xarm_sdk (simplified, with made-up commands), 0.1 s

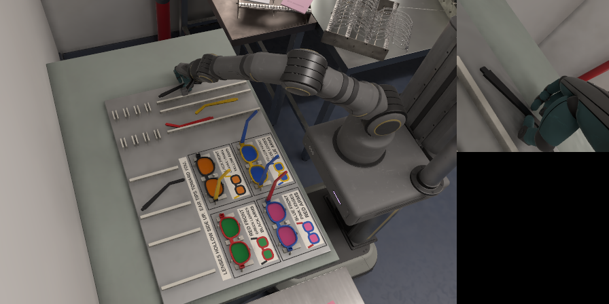R 443 -399 9, 1 -5 -100, 26 -96 5, 5, tips 14 27 90, 15 52 91, 6 37 63. Base. Camera 715 460 1088, -25 -46 -85, -93 35 9
arm.set_servo_cartesian([442.9, -398.6, 8.9, 176.9, 0.1, 15.1])
arm.set_gripper_position(49)
arm.move_thumb(14.4, 27.1, 89.6)
arm.move_index(14.9, 51.9, 91.3)
arm.move_middle(5.5, 36.8, 62.6)
base.move(0.0, 0.0, 0.0)

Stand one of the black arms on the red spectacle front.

arm.set_servo_cartesian([443.0, -398.2, 7.2, 176.9, 0.1, 15.1])
arm.set_gripper_position(2)
arm.move_thumb(14.4, 29.9, 90.3)
arm.move_index(14.9, 48.1, 91.9)
arm.move_middle(5.5, 36.9, 62.8)
base.move(-0.2, 0.0, 0.0)
